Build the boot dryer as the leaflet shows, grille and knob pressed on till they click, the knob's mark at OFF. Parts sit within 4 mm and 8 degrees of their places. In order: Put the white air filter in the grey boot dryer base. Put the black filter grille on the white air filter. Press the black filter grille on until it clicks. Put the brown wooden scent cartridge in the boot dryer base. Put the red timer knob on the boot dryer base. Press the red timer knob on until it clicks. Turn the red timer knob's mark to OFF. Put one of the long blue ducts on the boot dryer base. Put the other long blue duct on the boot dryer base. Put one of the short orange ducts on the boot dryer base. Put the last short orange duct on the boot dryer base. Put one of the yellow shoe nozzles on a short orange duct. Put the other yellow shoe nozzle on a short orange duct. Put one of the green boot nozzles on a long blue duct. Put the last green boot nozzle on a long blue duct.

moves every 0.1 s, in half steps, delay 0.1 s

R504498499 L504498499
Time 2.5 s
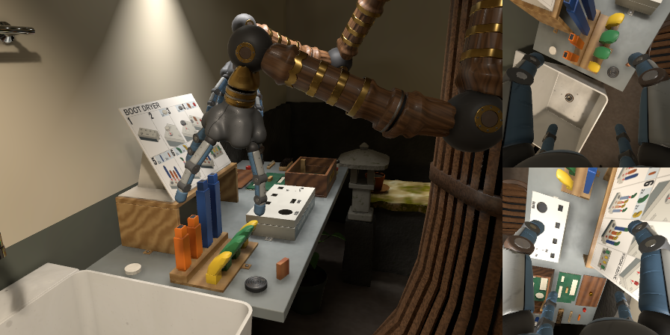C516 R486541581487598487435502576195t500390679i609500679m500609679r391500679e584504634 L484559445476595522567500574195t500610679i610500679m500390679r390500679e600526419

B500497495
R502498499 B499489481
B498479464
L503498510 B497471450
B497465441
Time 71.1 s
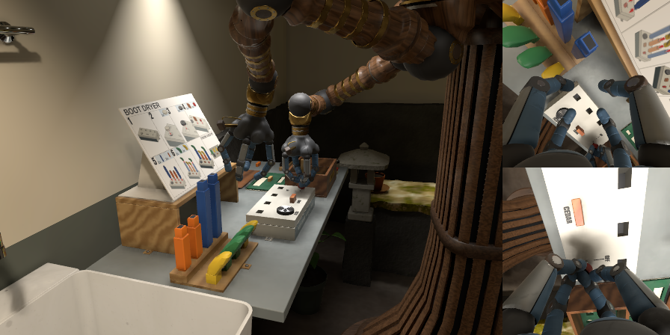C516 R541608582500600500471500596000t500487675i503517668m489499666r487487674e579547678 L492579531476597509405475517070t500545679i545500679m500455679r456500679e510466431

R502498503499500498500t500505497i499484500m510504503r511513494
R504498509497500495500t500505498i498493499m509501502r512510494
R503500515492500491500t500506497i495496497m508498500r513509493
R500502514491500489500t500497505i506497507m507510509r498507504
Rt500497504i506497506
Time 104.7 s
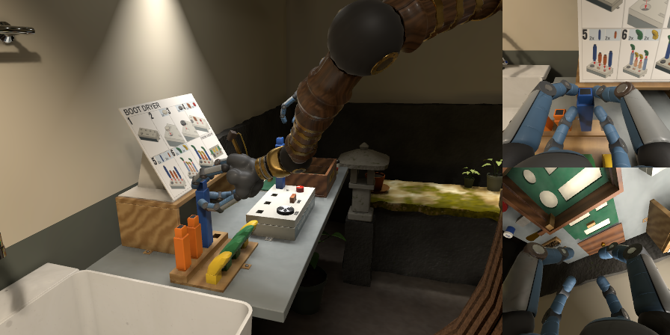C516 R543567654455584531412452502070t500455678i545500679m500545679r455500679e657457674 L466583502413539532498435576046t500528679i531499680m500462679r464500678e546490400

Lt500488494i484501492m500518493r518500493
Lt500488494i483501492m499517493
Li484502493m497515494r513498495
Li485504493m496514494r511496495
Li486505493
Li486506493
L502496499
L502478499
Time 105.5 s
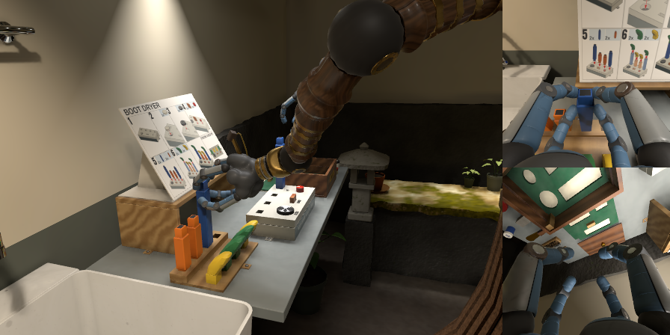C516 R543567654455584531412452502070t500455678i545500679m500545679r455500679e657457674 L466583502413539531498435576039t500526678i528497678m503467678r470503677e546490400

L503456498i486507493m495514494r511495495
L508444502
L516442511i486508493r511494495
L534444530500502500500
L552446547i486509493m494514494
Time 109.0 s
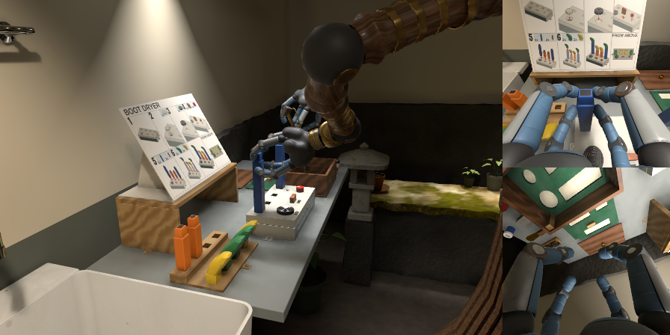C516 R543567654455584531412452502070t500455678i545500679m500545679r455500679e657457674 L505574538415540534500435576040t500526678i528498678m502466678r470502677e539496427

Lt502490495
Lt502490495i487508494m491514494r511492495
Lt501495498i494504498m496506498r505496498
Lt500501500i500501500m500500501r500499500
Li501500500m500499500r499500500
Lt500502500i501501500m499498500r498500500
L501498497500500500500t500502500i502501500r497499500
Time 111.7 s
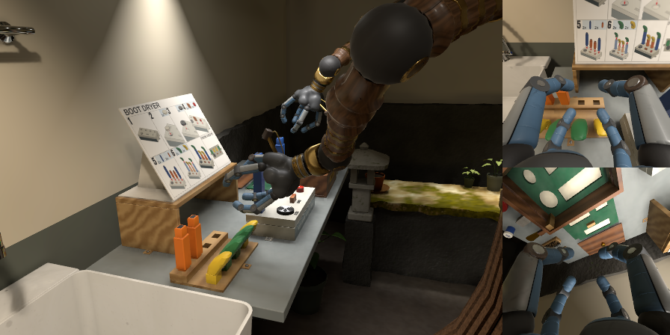C516 R543567654455584531412452502070t500455678i545500679m500544679r455500679e657457674 L488584496415541532497435576069t500544679i545500679m500456679r455500679e552493391

L437540436499500498500e539534465
L448534445
L462524460
L479514475
hold
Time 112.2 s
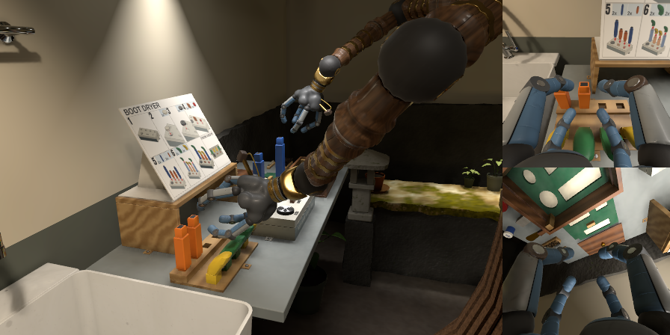C516 R543567654455584531412452502070t500455678i545500679m500545679r455500679e657457674 L473593482415541532497435576069t500544679i545500679m500456679r455500679e560498383

L501498497
hold
hold
L486510504500498500500
L473522510
L466528514498498501500
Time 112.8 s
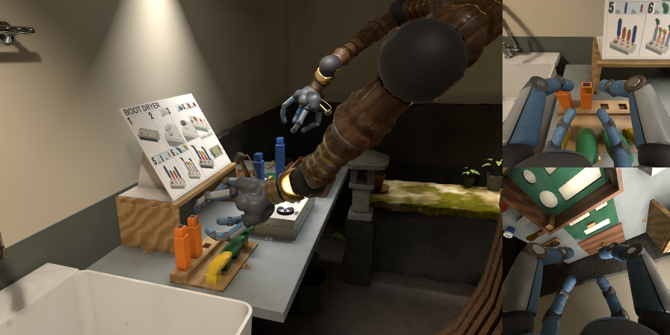C516 R543567654455584531412452502070t500455678i545500679m500545679r455500679e657457674 L471594482415542531496435576069t500544679i545500679m500456679r455500679e560499384

L468528513
L473522513500498500500
L477516508
L482514505
L485512503
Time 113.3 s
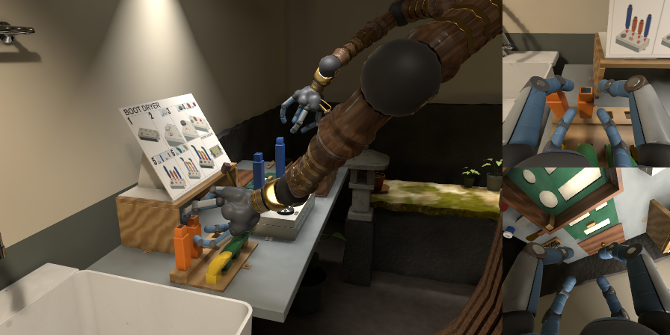C516 R543567654455584531412452502070t500455678i545500679m500545679r455500679e657457674 L463602486414541530495436576069t500544679i545500679m500456679r455500679e556505392

hold
L500500500
Lt500497500i497500500m500502500r503500500
Lt500495500i495500500m500504500r506500500
Lt500495500i495500500
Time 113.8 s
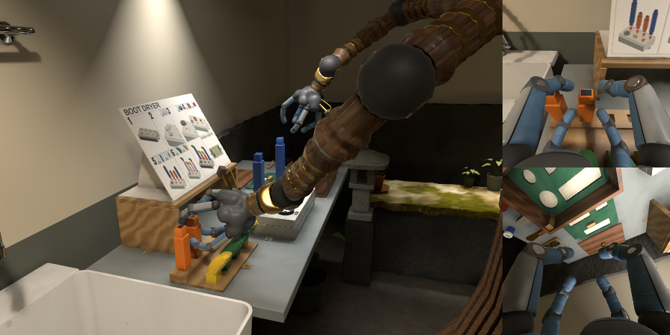C516 R543567654455584531412452502070t500455678i545500679m500544679r455500679e657457674 L460603486414541530495436576067t500543679i544500679m500456679r456500679e556506394

Lt500495500i495500500m500504500r506500500
Lt500495500i495500500m500504500r506500500
Lt500495500i495500500m500504500r506500500
Lt500495500i495500500m500504501r506500500
Lt500495500i494500500m500504500r506500500
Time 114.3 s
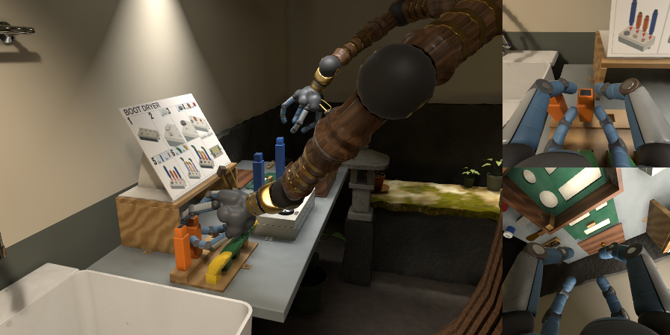C516 R543567654455584531412452502070t500455678i545500679m500545679r455500679e657457674 L460603487414542530495436576054t500535679i536500679m500462679r465500679e556506394

Lt500495500i494500500m499500500r501500500
Lt500495500i494500500m499499499r500500499
Lt500495500i494500500
Lt500499499i498500499m499503499r505499498
Lt500495497i492501496m500510497r511499496
Lt500491495i485501492m500517494r518499493
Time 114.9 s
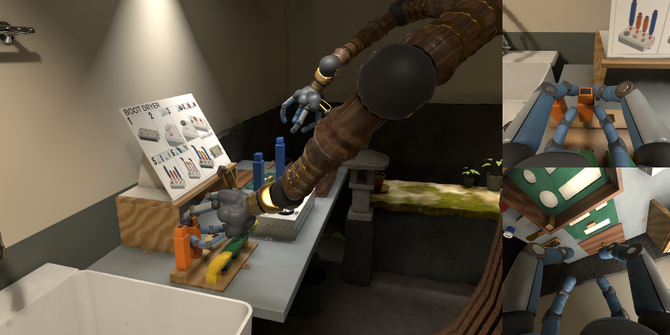C516 R543567654455584531412452502070t500455678i545500679m500545679r455500679e657457674 L460603486414541530495436576047t500529679i531499680m500462679r466500679e556506394

Lt500488494i481501490m500520492r520499491
Lm498517493r518498493
Li485505493m495515494r515495494
Li486507494r514494494
Lm494513494r514493493
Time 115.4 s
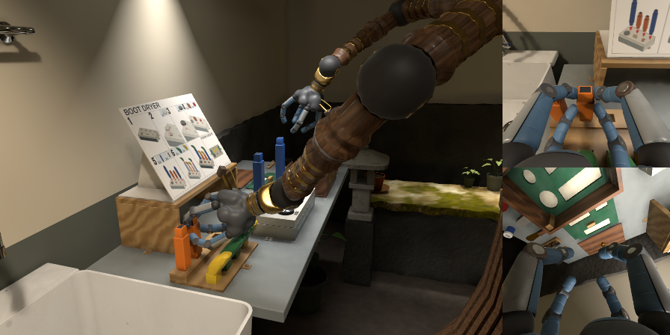C516 R543567654455584531412452502070t500455678i545500679m500544679r455500679e657457674 L460603486414542530495436576039t500526677i527496677m504468677r471504678e556506394

L502494499i486508494
L502476499
L502456499i486509493m493514494r514492493
L507444500
L518442505i486511493m492513494r514491493
L540438514
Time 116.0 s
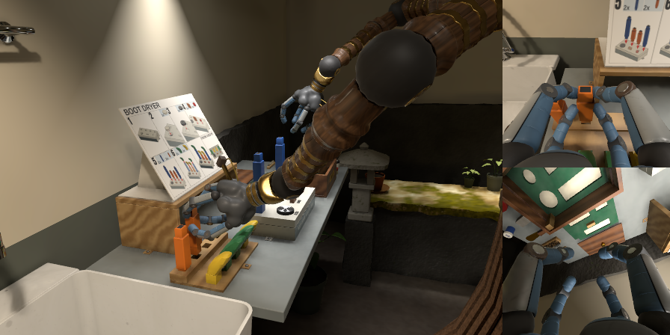C516 R543567654455584531412452502070t500455678i545500679m500545679r455500679e657457674 L461596487414542530495436576039t500526677i527497677m504468677r471503678e554500391

L563438524i486512493m491513494r514490493
L573438529
L576436532
L577438534500502500500i486512493m490514494r514489493
L577438534
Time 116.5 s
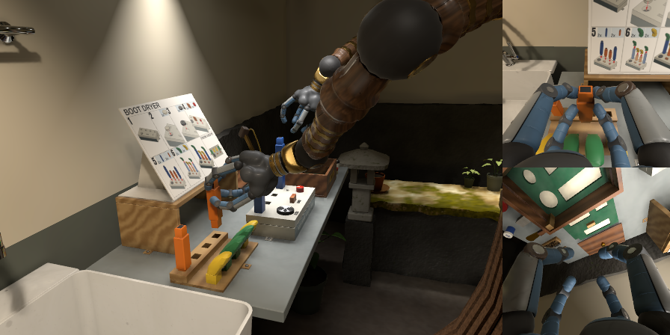C516 R543567654455584531412452502070t500455678i545500679m500545679r455500679e657457674 L477578493414542530495436576039t500526677i527497677m504468677r471503678e553490387

L577442538e493494507
L575444547m489514494r514488493e490506518
L575450554
L574456559501502502500
L569464567
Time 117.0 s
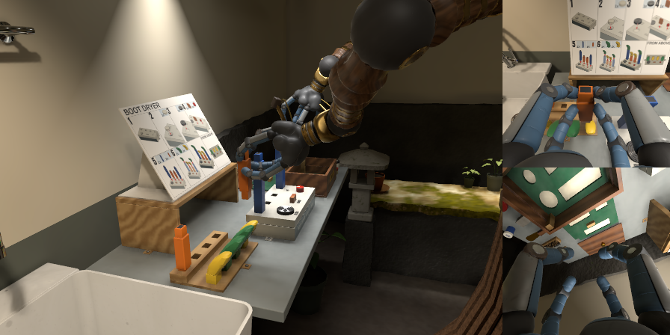C516 R543567654455584531412452502070t500455678i545500679m500545679r455500679e657457674 L498563505415542531496436577039t500526677i527497677m504468678r471503678e551488390

L567472574
L562482581t501491496m488514493r515488493
L555490586500500500500
L547502588500502500500e484550594
L540514591
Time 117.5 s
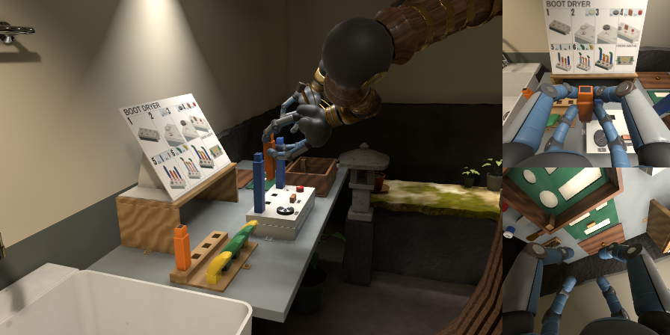C516 R543567654455584531412452502070t500455678i545500679m500545679r455500679e657457674 L516556527415542532496436576039t500527678i527497677m503468677r471503678e544497410

L528524591
L517534589
L506546587
L498552585503502501500
L493556581t501490495m487514493
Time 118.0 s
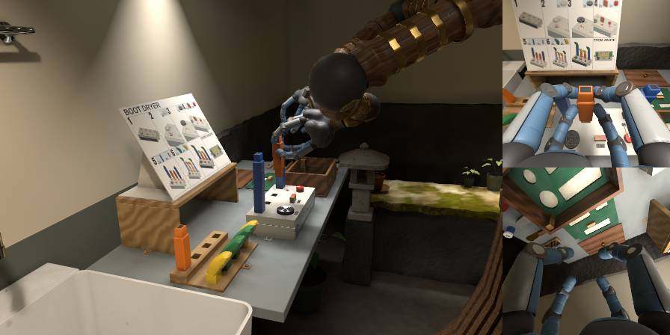C516 R543567655455584531412452502070t500455678i545500679m500545679r455500679e657457674 L522565553415542531497436577039t500527678i527497677m503468677r471503678e543509437

L489558576500504500500
L490558566
L492556555
L496546531
L499534510
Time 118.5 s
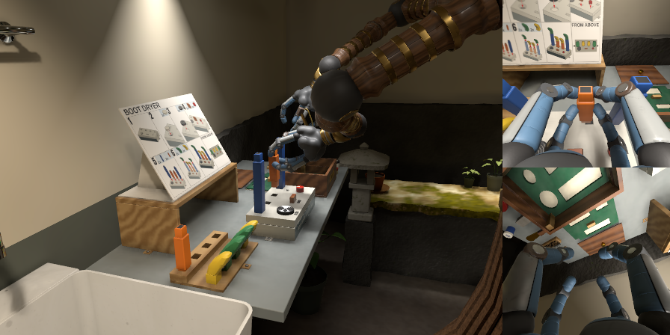C516 R543567655455584531412452502070t500455678i545500679m500545679r455500679e657457674 L519581574415542532498436577039t500526678i527497677m503468677r471503678e548518457

L498518497
L500504496
hold
hold
hold
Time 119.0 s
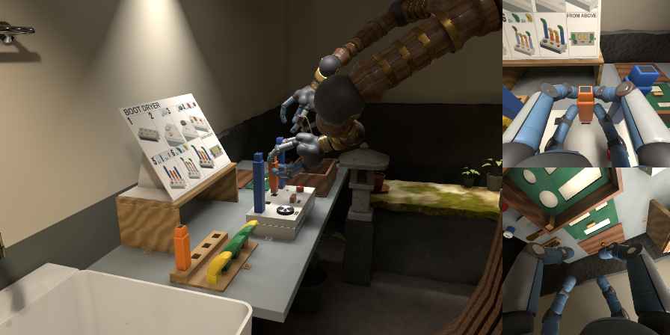C516 R543567654455584531412452501070t500455678i545500679m500545679r455500679e657457674 L519586575415542533498436577039t500526678i527497677m503468677r471503678e549519459

L505500497502500503500
L508500497504498507500
L508500497503498505500
hold
hold
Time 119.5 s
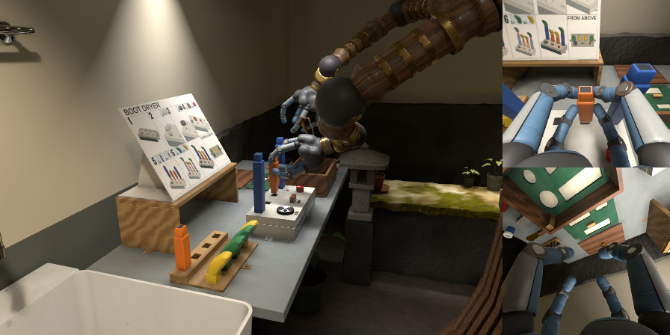C516 R543567654455584531412452502070t500455678i545500679m500545679r455500679e657457674 L520587575414539533499434575039t500526678i527497677m503468677r471503678e550521459

hold
L501498497
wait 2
L501500497
L500504496t501490495
L501506494t501490495
L501508494t501490495
L500510496t501490495
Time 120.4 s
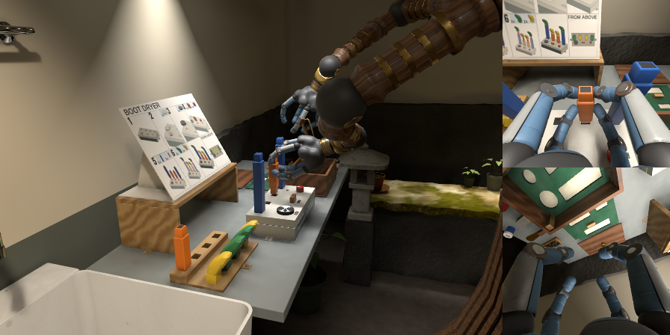C516 R543567654455584531412452502070t500455678i545500679m500544679r455500679e657457674 L519588575414539533499434575039t500526678i527497677m503468677r471503678e550521459

L501510497t501490494
L502508499t501490494
L501508497t501490495m488514494
L501508497t501490495
L501510497501500502500t501490495
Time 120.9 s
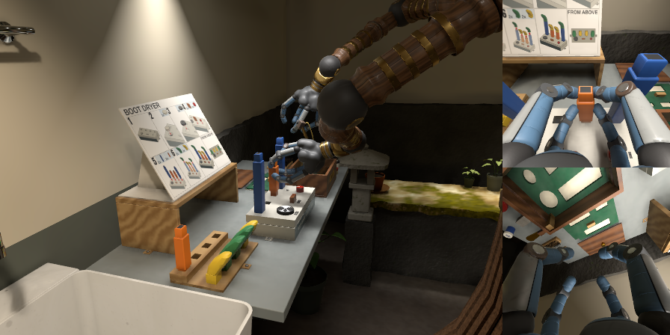C516 R543567654455584531412452502070t500455678i545500679m500545679r455500679e657457674 L519591575414539533499434575039t500526677i527497677m503468677r471503678e551522460

L501510497t501490495
L501508497t501490495
L501508497t501490495
L501510497t502490495
L501506497t502490495
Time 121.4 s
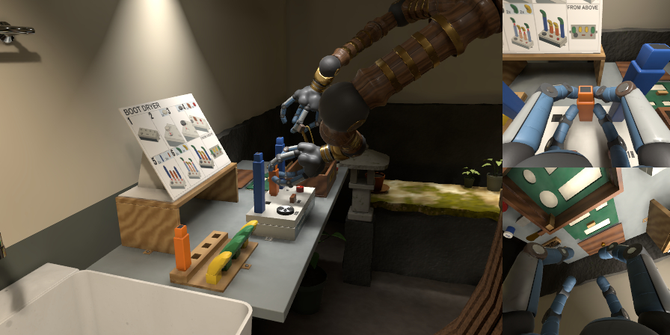C516 R543567654455584531412452502070t500455678i545500679m500545679r455500679e657457674 L519594575414538533500434575039t500527677i527497677m503468677r471503678e552524460

Lt502490495
Lt502490495
Lt502490495
Lt501491495i487506494m494513494r514494493
Lt501496498i494504498m496506498r506496497
Lt500501500i500501500m499500500r499500500
Li501501500m500499500
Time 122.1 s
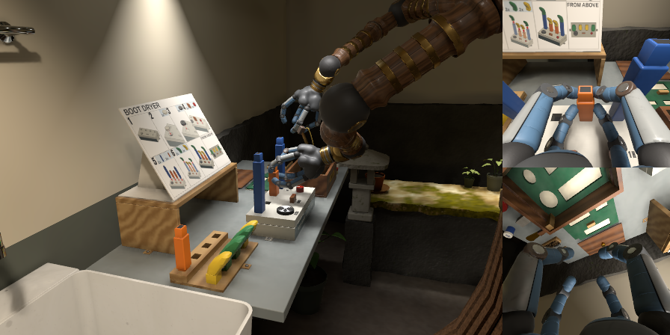C516 R543567654455584531412452502070t500455678i545500679m500544679r455500679e657457674 L519595575414538533500434575040t500527677i527496678m504468677r471504678e552524460

Lt500502500i502501500m499498500r498499500
Lt500502500i502501500m499497500r498499500
Lt500504500i504501500m499496500r496498500
Lt500512500i513503500m497488500r489497500
Lt500512501m497490501r489497501
Lt500508501i509502501m498494501r492498501
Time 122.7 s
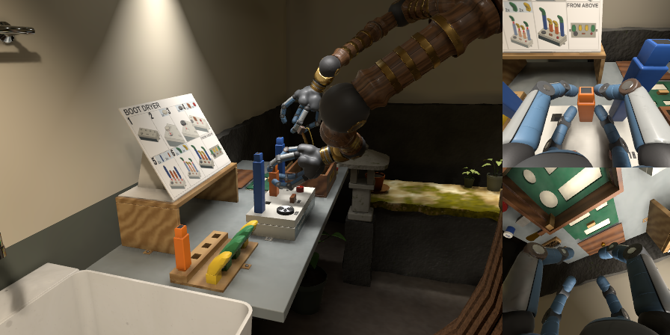C516 R543567654455584531412452502070t500455678i545500679m500545679r455500679e657457674 L519595575414538533500434575057t500536678i535498678m502460678r463502678e552524460

Lt500503501i504501501m499500501r497499501
L516492492i501501501m499503501r500499500
L535484484e505508490
L545476474
L546472464t500501500i501500500m500499500r499500500
